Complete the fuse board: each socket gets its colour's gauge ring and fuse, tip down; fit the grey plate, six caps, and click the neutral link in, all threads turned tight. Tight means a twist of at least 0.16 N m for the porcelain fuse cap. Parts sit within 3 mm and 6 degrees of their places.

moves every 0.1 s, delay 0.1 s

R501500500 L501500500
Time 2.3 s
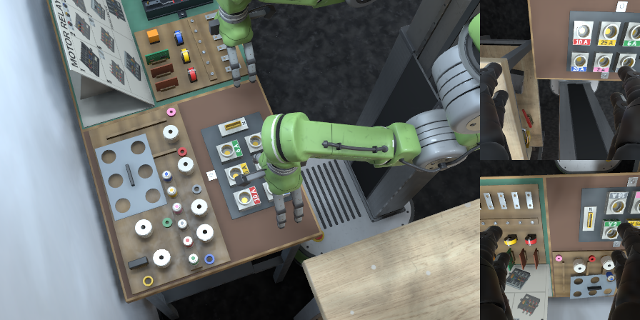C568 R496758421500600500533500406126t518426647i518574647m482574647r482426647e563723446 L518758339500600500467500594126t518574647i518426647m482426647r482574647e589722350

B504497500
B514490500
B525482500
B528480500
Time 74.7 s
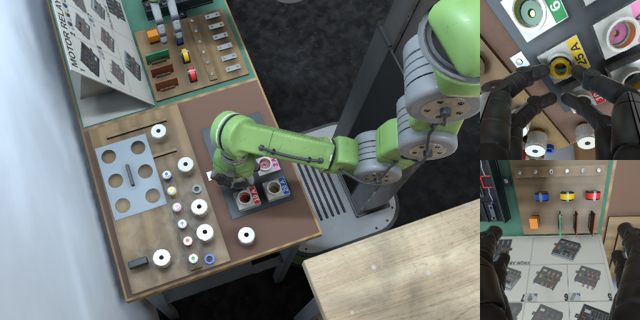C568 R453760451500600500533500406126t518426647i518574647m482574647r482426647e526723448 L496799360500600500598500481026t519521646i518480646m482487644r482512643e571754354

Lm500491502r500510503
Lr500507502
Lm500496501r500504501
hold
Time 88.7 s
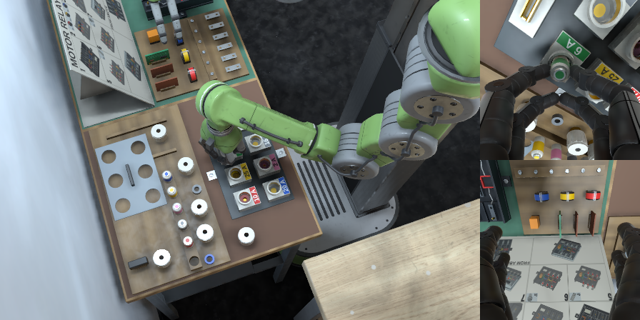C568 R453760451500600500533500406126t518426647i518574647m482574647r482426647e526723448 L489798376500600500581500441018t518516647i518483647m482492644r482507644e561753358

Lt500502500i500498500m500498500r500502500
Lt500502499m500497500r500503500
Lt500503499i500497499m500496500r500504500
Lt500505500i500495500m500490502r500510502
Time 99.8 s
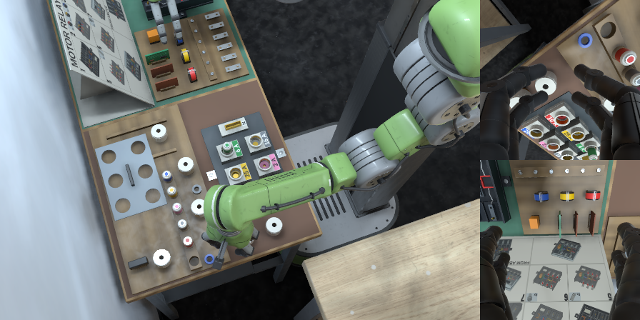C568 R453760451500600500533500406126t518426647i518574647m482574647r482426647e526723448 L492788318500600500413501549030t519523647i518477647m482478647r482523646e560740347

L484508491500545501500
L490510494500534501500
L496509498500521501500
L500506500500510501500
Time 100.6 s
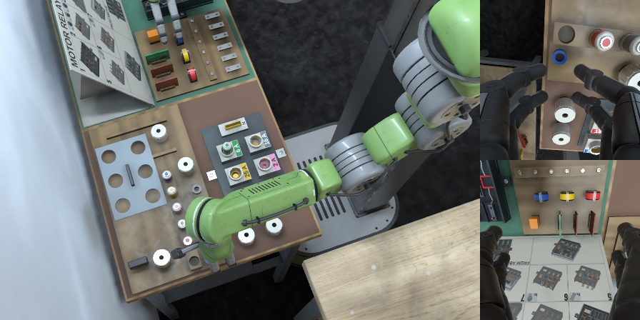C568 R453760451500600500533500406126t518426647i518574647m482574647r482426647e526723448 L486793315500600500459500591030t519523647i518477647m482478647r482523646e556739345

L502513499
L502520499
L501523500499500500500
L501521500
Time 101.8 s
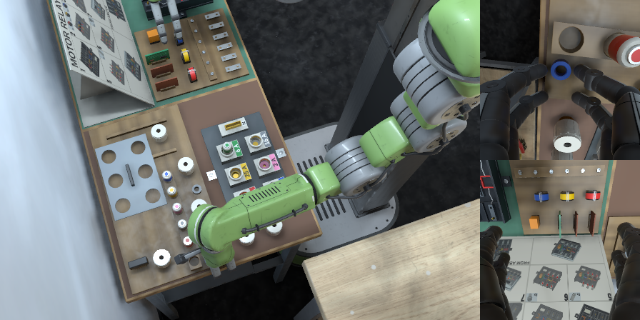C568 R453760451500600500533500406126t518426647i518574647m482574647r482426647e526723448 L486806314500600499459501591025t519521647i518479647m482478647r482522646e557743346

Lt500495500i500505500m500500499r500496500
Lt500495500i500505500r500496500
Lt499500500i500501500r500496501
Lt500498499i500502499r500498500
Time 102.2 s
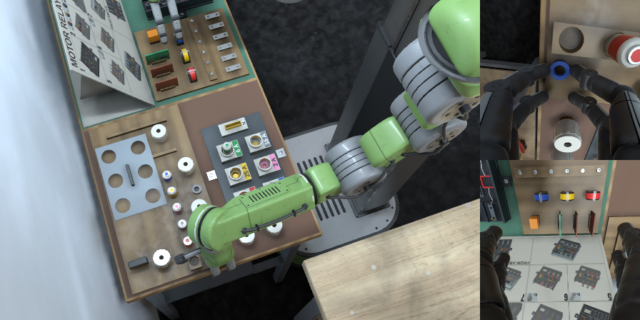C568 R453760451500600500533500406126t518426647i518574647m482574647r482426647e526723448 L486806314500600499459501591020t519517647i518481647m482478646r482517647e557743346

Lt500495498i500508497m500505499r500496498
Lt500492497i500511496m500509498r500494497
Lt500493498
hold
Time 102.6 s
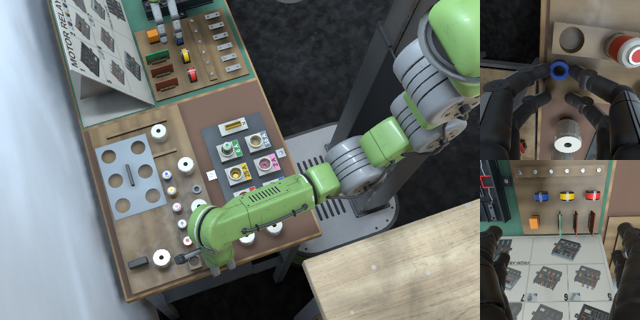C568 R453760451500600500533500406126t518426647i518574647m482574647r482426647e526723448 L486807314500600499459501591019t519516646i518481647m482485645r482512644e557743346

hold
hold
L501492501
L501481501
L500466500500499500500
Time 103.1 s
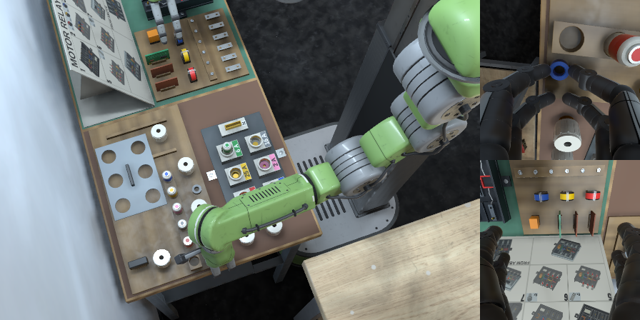C568 R453760451500600500533500406126t518426647i518574647m482574647r482426647e526723448 L486804314500600499459501591018t519516647i518482647m482487644r482511644e557742346

L502457502500497500500
L510463513501489500500
L521475527501480499500
L530487540500472499500
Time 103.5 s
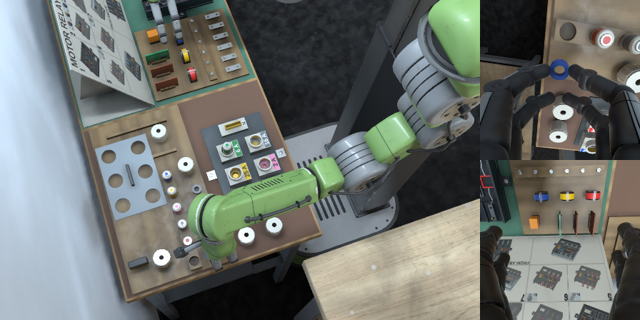C568 R453760451500600500533500406126t518426647i518574647m482574647r482426647e526723448 L488789318499600500449500586018t519516647i518482647m482487644r482511644e561739348

L536495548500467500500
L540499551501465500500
L541501551501465499500
L540502552501465499500
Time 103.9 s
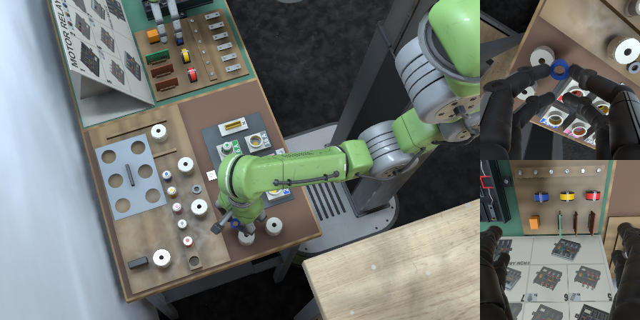C568 R453760451500600500533500406126t518426647i518574647m482574647r482426647e526723448 L504787338499600499415500553018t519516647i518482647m482487644r482511644e580741355

L538504550501465499500
L532511541501470499500
L525518530501477500500
L514521517501486500500
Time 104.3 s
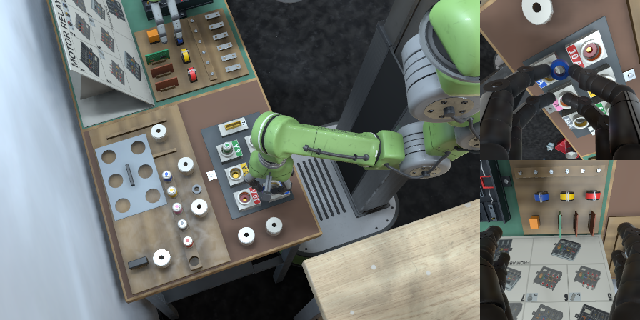C568 R453760451500600500533500406126t518426647i518574647m482574647r482426647e526723448 L518790357500600498401500510018t519516647i518482647m482487644r482511644e595744352

L505520506
L501512501
L501504500501500500500
hold
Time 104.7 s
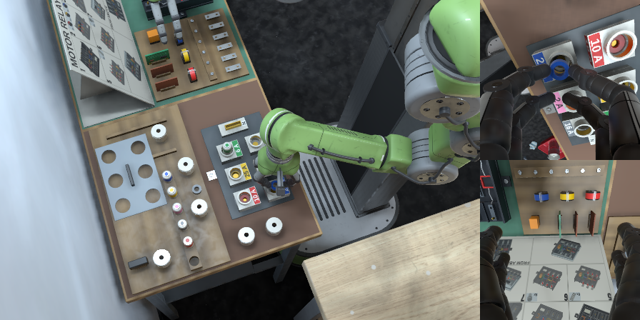C568 R453760451500600500533500406126t518426647i518574647m482574647r482426647e526723448 L520797360500600499400500502018t519516647i518482647m482487644r482511644e596745352

hold
L501502500
L500504500
L500504500
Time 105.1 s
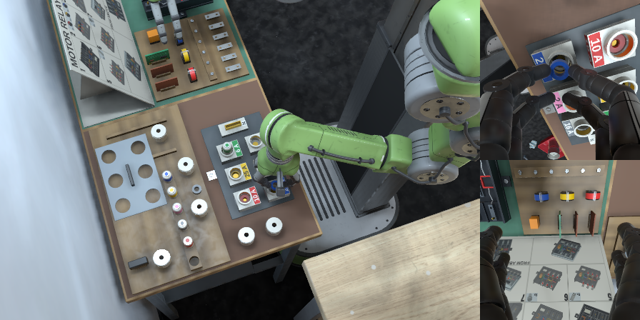C568 R453760451500600500533500406126t518426647i518574647m482574647r482426647e526723448 L520798360500600500400500502018t519516647i518482647m482487644r482511644e596746352

L500503500
hold
hold
hold
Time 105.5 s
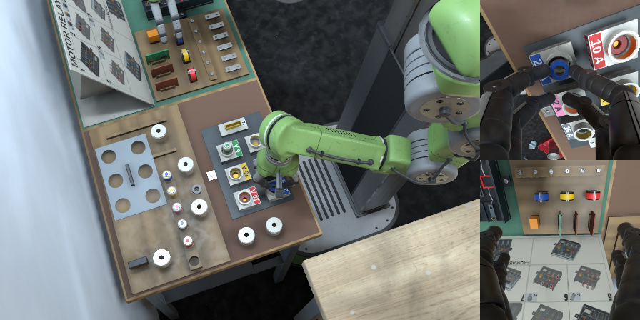C568 R453760451500600500533500406126t518426647i518574647m482574647r482426647e526723448 L520799360500600500400500502018t519516647i518482647m482487644r482511644e596746352

Lt500497499i500505499
Lt500501500i500501500
Li500499500m500499500r500501500
Lt500502500i500498500m500498500r500502500
Lt500502500i500498500m500497500r500503500
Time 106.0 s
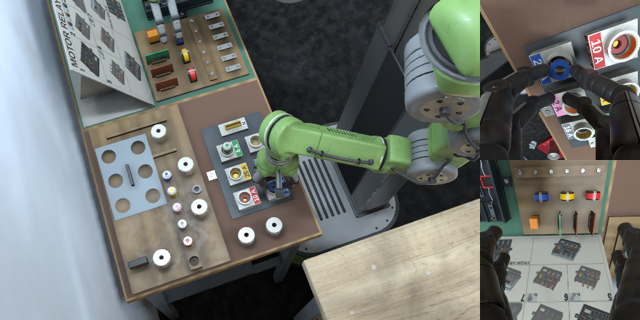C568 R453760451500600500533500406126t518426647i518574647m482574647r482426647e526723448 L520799360500600500400500502022t519518647i518480647m482486644r482511644e596746352

Lt500503499i500497499m500496500r500504500
Lt500505499i500496499m500494501r500508501
Lt500504500i500497500m500494502r500508502
Lm500495502r500507502
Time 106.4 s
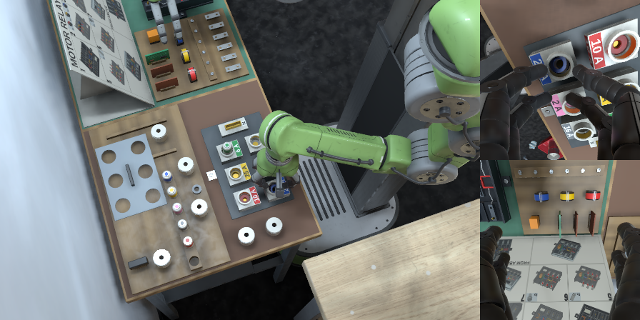C568 R453760451500600500533500406126t518426647i518574647m482574647r482426647e526723448 L520799360500600500400500502030t519523646i518477646m482481645r482518645e596746352

Lm500496501
Lr500503501
hold
hold
L502497501500490500500
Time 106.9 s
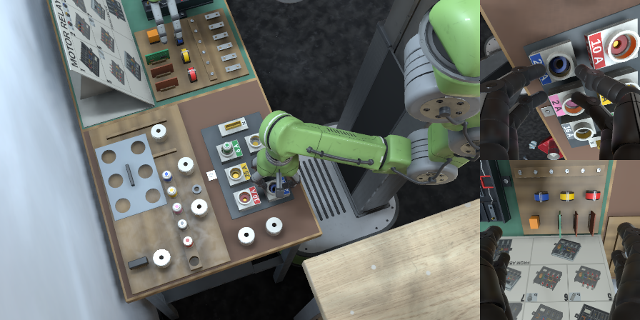C568 R453760451500600500533500406126t518426647i518574647m482574647r482426647e526723448 L520799360500600500400500502032t519524647i518476647m482477646r482523646e596746352

L503495502500479500500
L505496503500467500500
L506499505500459500500
L505502504500463500500
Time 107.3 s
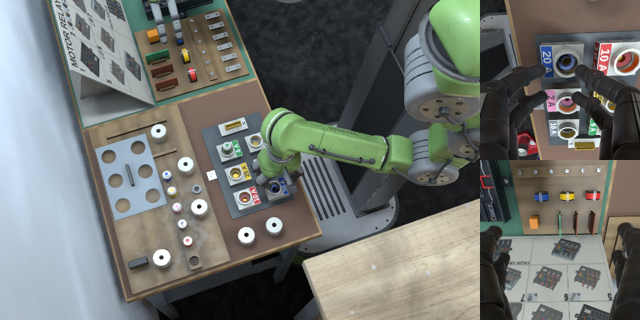C568 R453760451500600500533500406126t518426647i518574647m482574647r482426647e526723448 L522797361500600499409500458032t519524647i518476647m482477646r482523646e597746351

L503504503501473500500
L502503501501486500500
hold
hold
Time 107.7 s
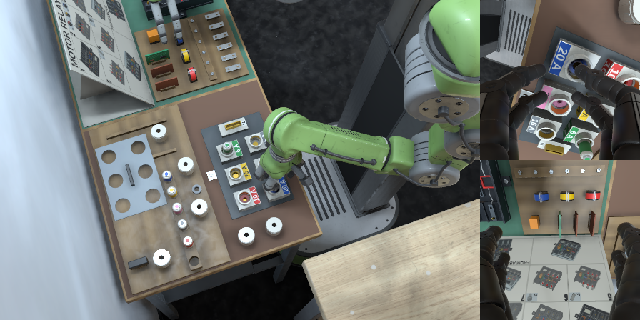C568 R453760451500600500533500406126t518426647i518574647m482574647r482426647e526723448 L522798362500600500423500437032t519524647i518476647m482477646r482523646e598747351

hold
L501502500
L501504500
L501504501
L500502501
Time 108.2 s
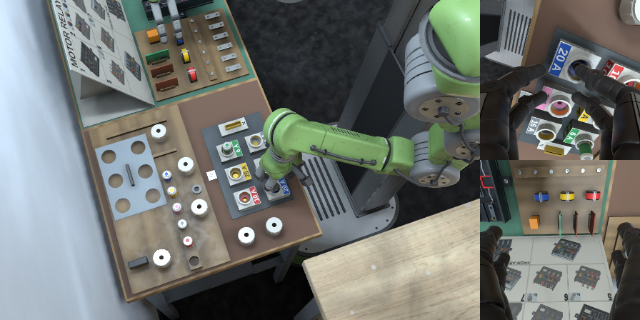C568 R453760451500600500533500406126t518426647i518574647m482574647r482426647e526723448 L523800362500600500422500437032t519524647i518476647m482477646r482523646e598747351

L499501501
L499501501
L500501502
L500501502
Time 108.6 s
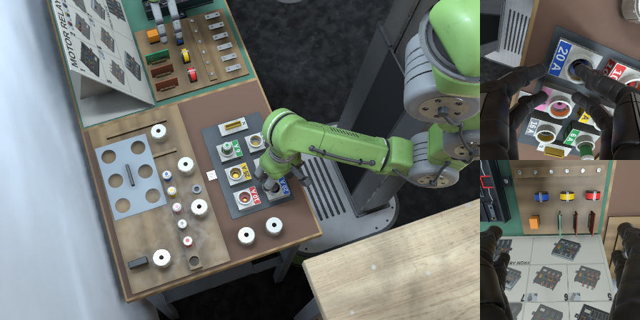C568 R453760451500600500533500406126t518426647i518574647m482574647r482426647e526723448 L522800362500600500422500437032t519524647i518476647m482477646r482523646e598747351

L500501501
L500502501
L500502501
L500502501
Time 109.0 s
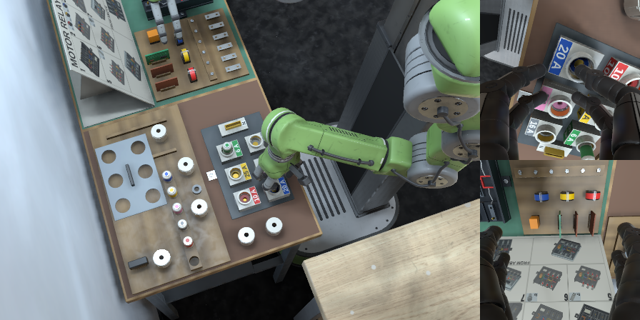C568 R453760451500600500533500406126t518426647i518574647m482574647r482426647e526723448 L522801363500600500422500437032t519524647i518476647m482477646r482523646e597748350

L500503500
L500503500
hold
Lm500499501
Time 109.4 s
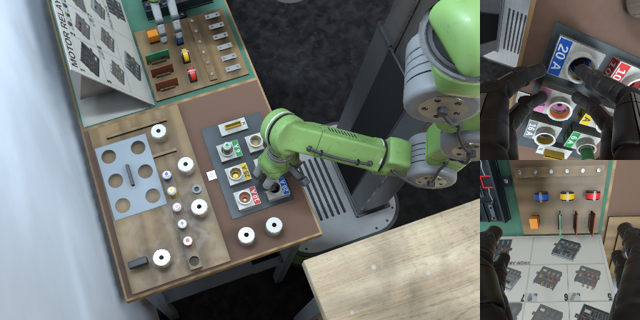C568 R453760451500600500533500406126t518426647i518574647m482574647r482426647e526723448 L521802363500600500422500437032t519524647i518476647m482477646r482523646e597748350

hold
hold
L501495500
L500490500
L497488496
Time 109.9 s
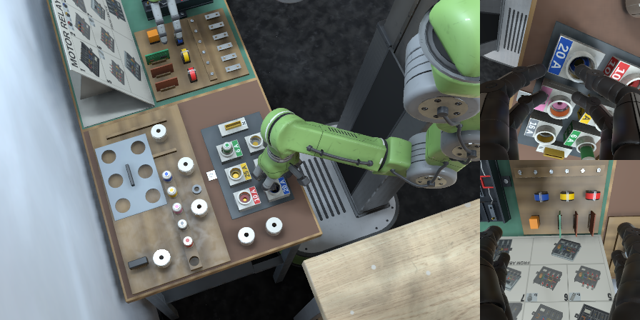C568 R453760451500600500533500406126t518426647i518574647m482574647r482426647e526723448 L521800363500600500422500437032t519524647i518476647m482476647r482523646e597748351

L494489492
L492493490
L492497490499500500500
L496500494
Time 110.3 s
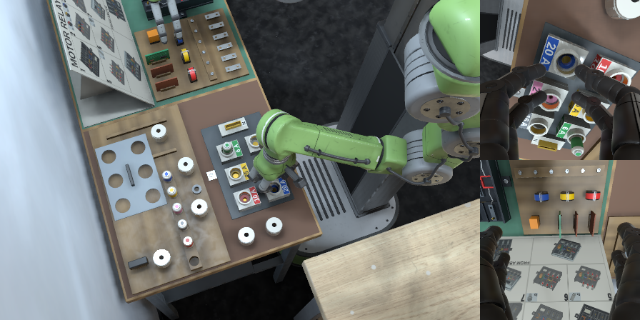C568 R453760451500600500533500406126t518426647i518574647m482574647r482426647e526723448 L518797359500600500422500437032t519524647i518476647m482476647r482523646e594748352

L499500498
hold
hold
L500490500t500499500i500501500m500501500
L498481500500499500500
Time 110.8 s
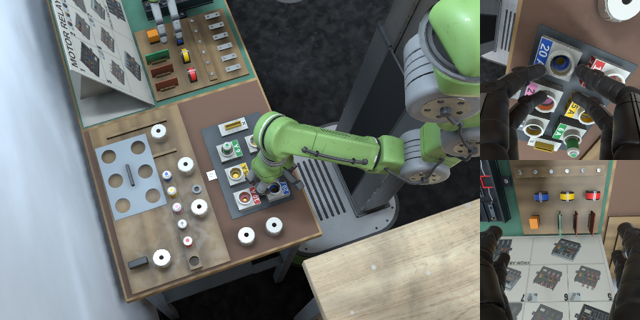C568 R453760451500600500533500406126t518426647i518574647m482574647r482426647e526723448 L518797359500600500422500437032t519524647i518476647m482476647r482523646e593747352

L485477501500496500500
L468479503500493500500
L451486504500490500500
L439493505500489500500
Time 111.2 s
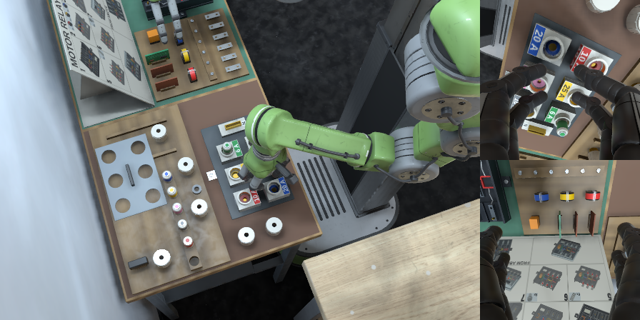C568 R453760451499600500533500406126t518426647i518574647m482574647r482426647e526723448 L508788359500600500427500431030t519523647i518477647m482477647r482523646e578747354

L434497504500488500500
L434499504500488500500
L435499505500488501500
L436499505500488502500
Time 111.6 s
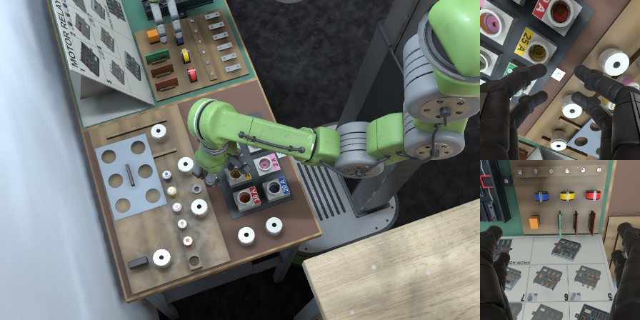C568 R453760451500600500533500406126t518426647i518574647m482574647r482426647e526723448 L480787361502600499440501420030t519523647i518477647m482477647r482523646e550744356

L438502504500489502500
L444507504500490502500
L461511503501492502500
L480513501501495502500
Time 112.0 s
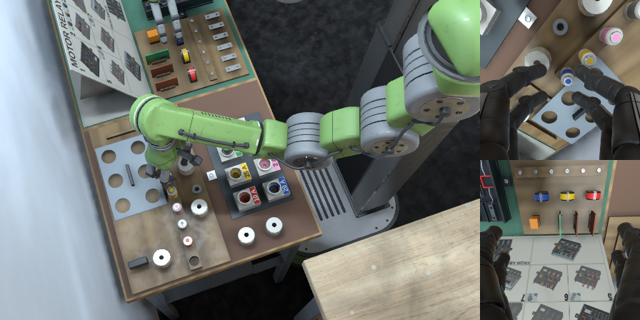C568 R453760451499600500533500406126t518426647i518574647m482574647r482426647e527723448 L454789364502600499454500411030t519523647i518477647m482477647r482523646e528738358

L494509500
L500503500500499502500
hold
hold
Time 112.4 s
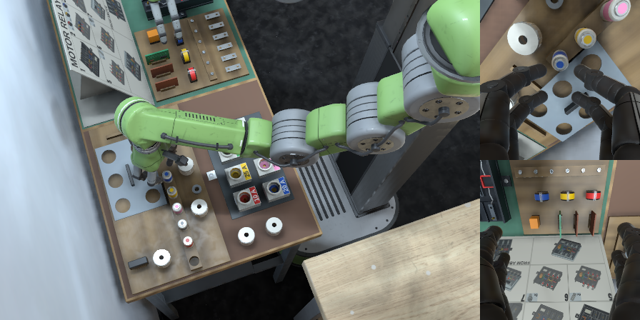C568 R453760451500600500533500406126t518426647i518574647m482574647r482426647e527723448 L451792364500600500457500410030t519523647i518477647m482477647r482523646e527737358

hold
L501500499
hold
L502500498
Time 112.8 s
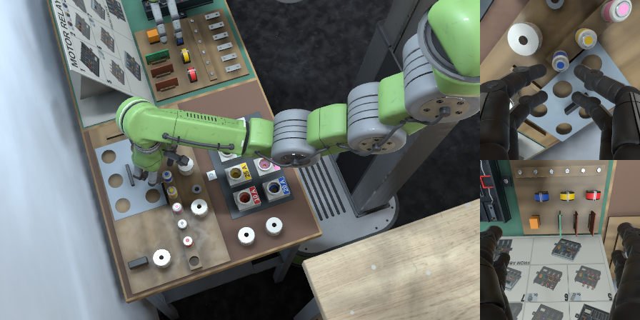C568 R453760451500600500533500406126t518426647i518574647m482574647r482426647e526723448 L451793364500600500457500410030t519523647i518477647m482477647r482523646e528738358

hold
hold
hold
L501504501
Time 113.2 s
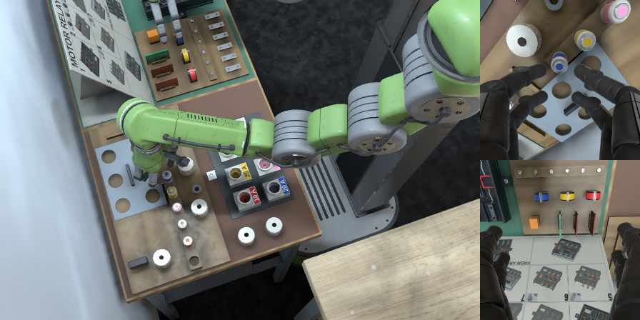C568 R453760451500600500533500406126t518426647i518574647m482574647r482426647e526723448 L451793364500600500457500410030t519523647i518477647m482477647r482523646e528738358

L501509501
L501512500
L501511500
L502509500
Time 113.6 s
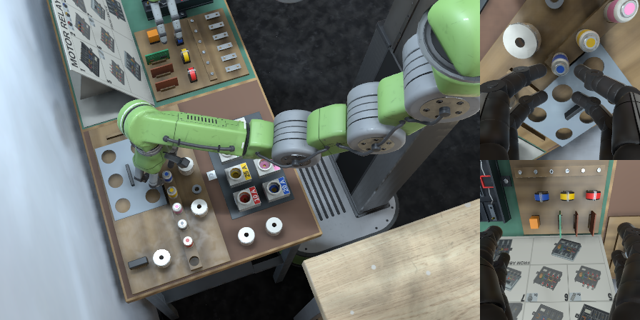C568 R453760451500600500533500406126t518426647i518574647m482574647r482426647e526723448 L451797364500600500457500410030t519523647i518477647m482477647r482523646e528738358

L501505499
hold
hold
hold
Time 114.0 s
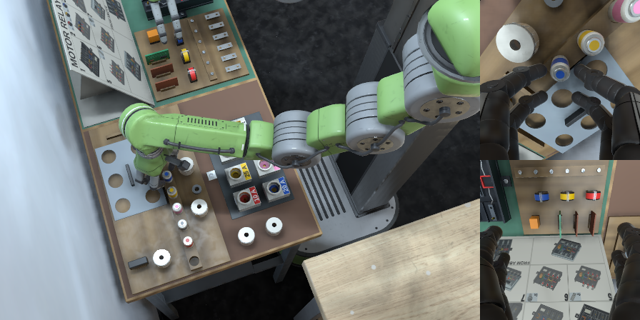C568 R453760451500600500533500406126t518426647i518574647m482574647r482426647e526723448 L451799364500600500457500410030t519523647i518477647m482477647r482523646e528739358

hold
hold
L502499501
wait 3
L501499499t500495500i500505500m500505500r500495500
hold
Lt500495500i500505500m500505500
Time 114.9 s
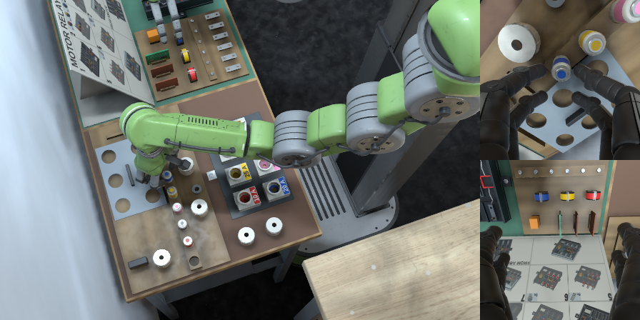C568 R453760451500600500533500406126t518426647i518574647m482574647r482426647e526723448 L451799364500600500457500410025t519520647i518479647m482479647r482521647e528739358

Lt500495500i500505500m500505500r500495500
Li500505500m500505500r500495500
Lt500497498i500505498m500505498r500496498
Lt500495497i500509496m500507497r500494497
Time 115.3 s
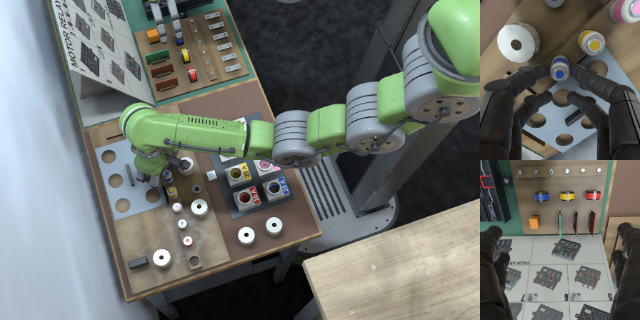C568 R453760451500600500533500406126t518426647i518574647m482574647r482426647e526723448 L451799364500600500457500410018t519517647i518482647m482485647r482515646e528739358

hold
Lt500493498i500509497m500505498r500495499
hold
hold
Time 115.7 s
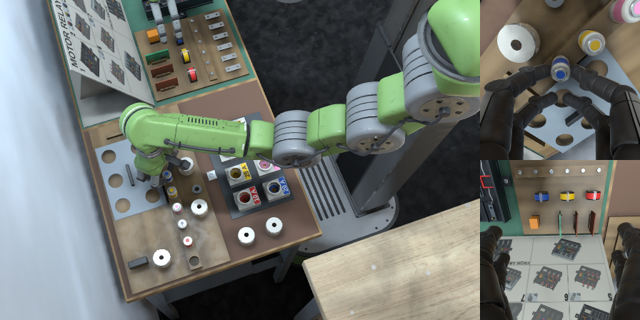C568 R453760451500600500533500406126t518426647i518574647m482574647r482426647e526723448 L451799364500600500457500410017t519516646i518483646m482492643r482509644e528739358

Lm500501500
hold
L501495500
L501486500
L501474500
L502461499500501500500
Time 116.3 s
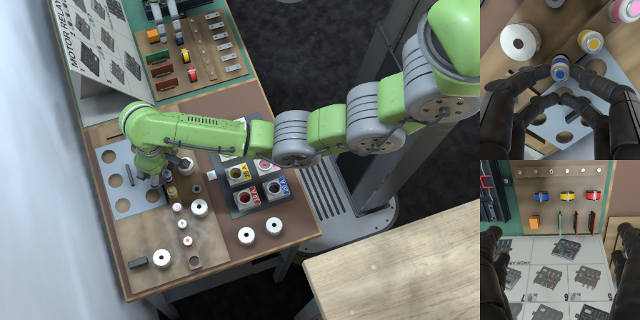C568 R453760451500600500533500406126t518426647i518574647m482574647r482426647e526723448 L451795364500600500457500410017t519516646i518483646m482492644r482508644e528738358

L511459499500502500500
L527469498500503499500
L544482496500505499500
L557492495500506499500
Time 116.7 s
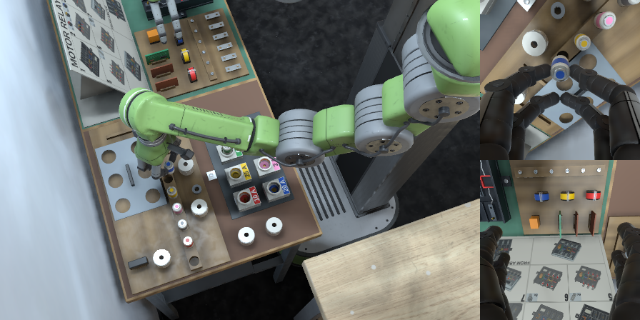C568 R453760451500600500533500406126t518426647i518574647m482574647r482426647e526723448 L458781364499600500454500411017t519516646i518483646m482492644r482508644e536739357

L564498494500507499500
L566500495500507499500
L566500494500507498500
L565501494500507498500
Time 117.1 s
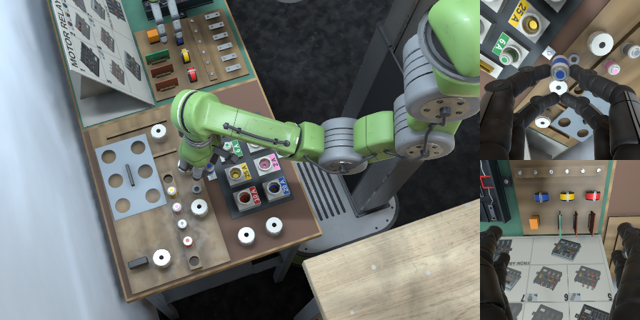C568 R453760451500600500533500406126t518426647i518574647m482574647r482426647e526722448 L485779361498600500445499416017t519516646i518483646m482492644r482508644e561743355

L564503495500507498500
L562506495499507498500
L551514496499506499500
L533526497500505499500
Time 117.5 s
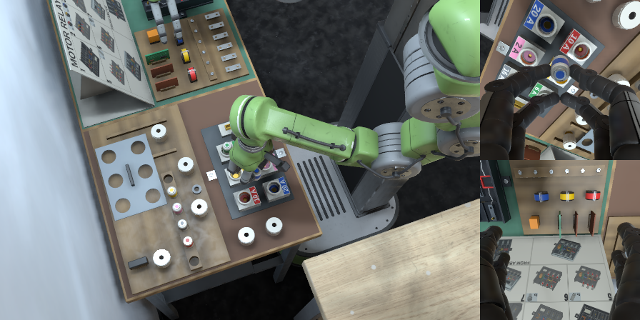C568 R453760451500600500533500406126t518426647i518574647m482574647r482426647e526723448 L511781359499600500437499422017t519516646i518483646m482492644r482508644e586745353

L516530499
L506526500
L502517500
L501507500
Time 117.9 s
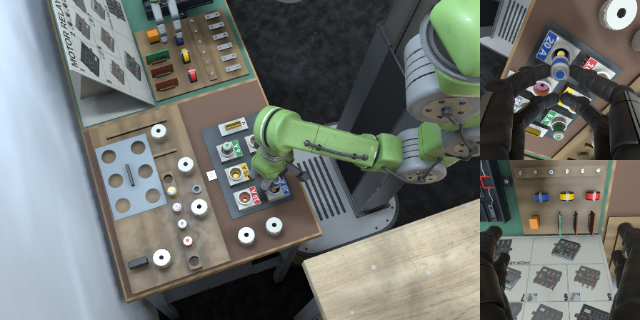C568 R453760451500600500533500406126t518426647i518574647m482574647r482426647e526723448 L517792358500600500435500424017t519516646i518483646m482492644r482508644e592748353

hold
hold
L502500499
L501501498
